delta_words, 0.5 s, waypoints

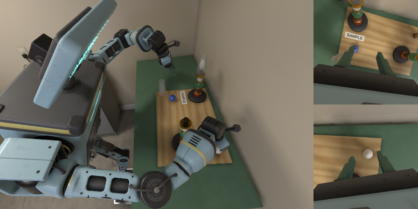R 257 696 354, 38 92 13, 30 2 -95, 57. L 57 523 741, 41 91 1, 3 0 -100, 58. Base. Camera 1598, -6 74 67, 100 8 0

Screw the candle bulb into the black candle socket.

R right 9 down 58 L right 0 tipaway 0 B500500500
